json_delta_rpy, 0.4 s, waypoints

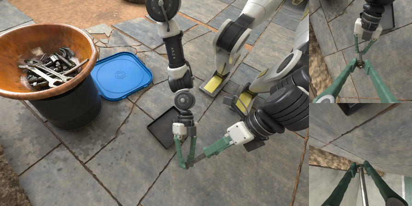R 575 15 114, 62 57 -54, -78 54 -33, 23. L 536 47 261, 27 -19 -94, -82 47 -33, 23. Camera 792 -37 747, -47 -29 -83, -62 78 8

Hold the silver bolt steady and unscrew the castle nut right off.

{"right": {"position": {"x": 0.1, "y": -0.5, "z": 0.5}, "rotation": {"roll": -0.1, "pitch": 0.0, "yaw": -0.1}, "grip": 0.00}, "left": {"position": {"x": 0.1, "y": -0.3, "z": -0.9}, "rotation": {"roll": 0.1, "pitch": -0.1, "yaw": -0.4}, "grip": 0.01}}
